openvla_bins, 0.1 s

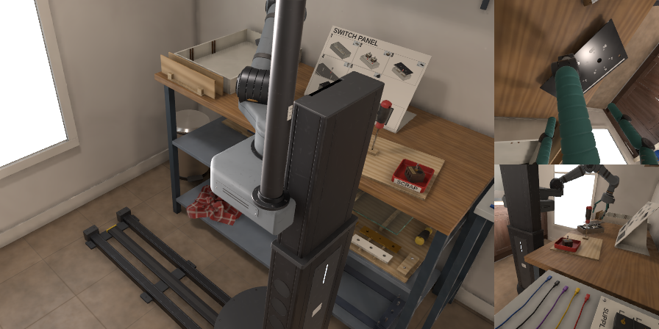R 79 -290 1708, -29 83 48, 40 56 -73, 128. Base. Camera 1745, 5 -80 -60

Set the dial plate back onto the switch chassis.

128 132 131 128 128 128 254 128 128 128
